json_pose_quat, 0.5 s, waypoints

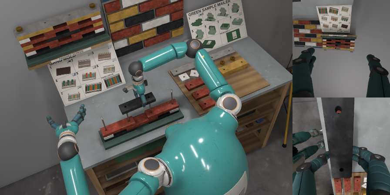R 432 -35 219, 1 0 -100, 95 -30 1, 49, tips 0 -34 145, 12 32 147, -12 32 146. L 433 348 460, 88 -41 -24, 42 91 0, 126, tips 0 75 145, 12 -74 147, -12 -74 147. Base. Camera -426 519 1421, 54 -37 -76, -65 -75 -10
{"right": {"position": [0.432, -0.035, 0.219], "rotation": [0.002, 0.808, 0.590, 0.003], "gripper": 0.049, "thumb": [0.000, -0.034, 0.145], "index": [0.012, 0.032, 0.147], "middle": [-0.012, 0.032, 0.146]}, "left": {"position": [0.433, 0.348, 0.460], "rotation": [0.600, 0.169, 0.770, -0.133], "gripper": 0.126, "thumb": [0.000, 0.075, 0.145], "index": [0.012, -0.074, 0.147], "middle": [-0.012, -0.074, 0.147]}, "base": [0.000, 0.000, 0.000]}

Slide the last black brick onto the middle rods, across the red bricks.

{"right": {"position": [0.432, -0.035, 0.167], "rotation": [0.001, 0.808, 0.590, 0.004], "gripper": 0.035, "thumb": [0.000, 0.001, 0.131], "index": [0.012, 0.002, 0.137], "middle": [-0.012, 0.003, 0.137]}}
